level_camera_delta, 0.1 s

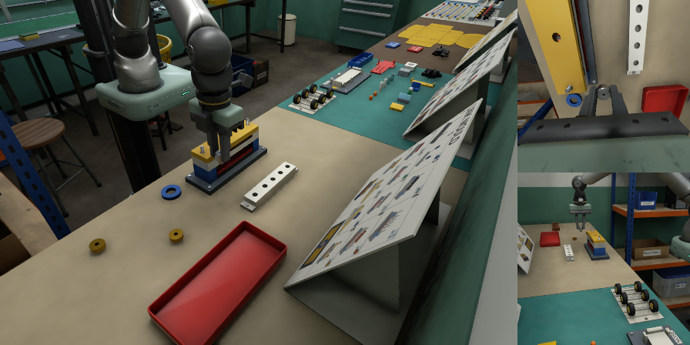R -87 395 562, 0 100 0, 79 0 -61, 22. Camera 516, 0 63 78, 100 0 0

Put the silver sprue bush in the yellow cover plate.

R503481547500500500478
